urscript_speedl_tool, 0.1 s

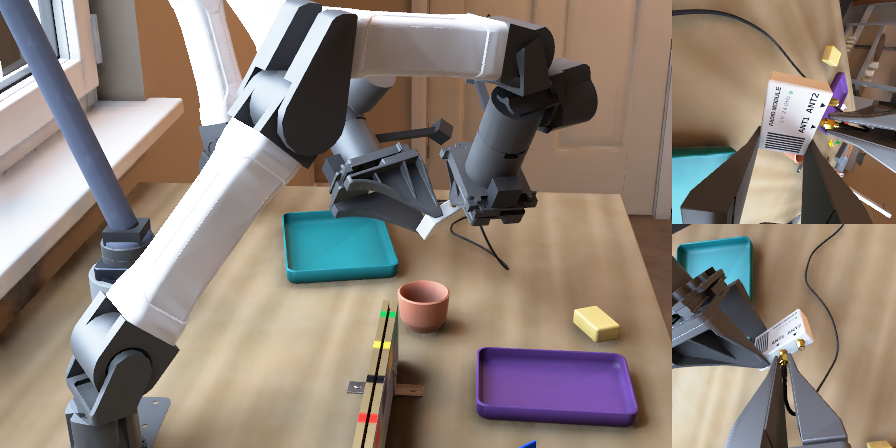R 134 427 1068, -18 88 44, 96 7 26, 10. L 101 462 1083, 40 65 -64, 22 -75 -62, 44. Camera 538, -1 40 92, 100 3 0

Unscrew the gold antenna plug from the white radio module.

speedl(in_tool([0.000, 0.000, 0.000, 0.00, 0.00, 0.00]), a=5) # right
rq_move(255) # right
speedl(in_tool([0.000, 0.000, 0.000, 0.00, 0.00, 0.00]), a=5) # left
rq_move(139) # left
